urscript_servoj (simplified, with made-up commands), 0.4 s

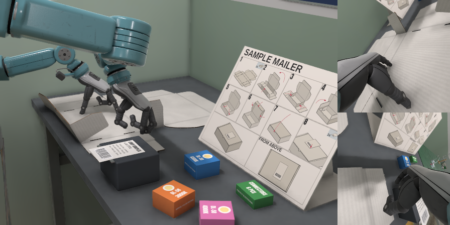R joints 81 25 -100 95 59 -103 135, 455 -173 61, -21 3 -98, 43 -90 -12, 25, tips 16 19 107, 16 74 108, 6 44 75. L joints 29 18 -26 90 33 -65 -13, 526 137 12, 0 0 -100, -79 61 0, 73, tips 15 13 123, 15 -107 123, 6 -43 75. Torso joints 289. Base. Camera -133 -1095 533, 57 74 -36, 79 -61 0
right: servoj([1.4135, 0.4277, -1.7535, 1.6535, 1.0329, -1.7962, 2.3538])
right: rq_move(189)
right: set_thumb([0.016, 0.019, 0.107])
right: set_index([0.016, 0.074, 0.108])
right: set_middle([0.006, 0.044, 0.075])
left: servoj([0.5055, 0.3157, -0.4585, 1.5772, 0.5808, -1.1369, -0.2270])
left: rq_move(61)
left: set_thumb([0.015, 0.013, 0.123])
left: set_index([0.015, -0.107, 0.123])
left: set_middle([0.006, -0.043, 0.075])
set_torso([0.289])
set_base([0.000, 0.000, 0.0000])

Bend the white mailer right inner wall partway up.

right: servoj([1.3348, 0.4394, -1.7952, 1.5958, 0.9643, -1.7351, 2.3435])
right: rq_move(188)
right: set_index([0.016, 0.074, 0.107])
right: set_middle([0.006, 0.043, 0.075])
left: servoj([0.4874, 0.3113, -0.4619, 1.5317, 0.5847, -1.0834, -0.2546])
left: rq_move(101)
left: set_thumb([0.016, -0.006, 0.127])
left: set_index([0.015, -0.094, 0.126])
set_torso([0.288])
set_base([0.000, 0.000, -0.0001])
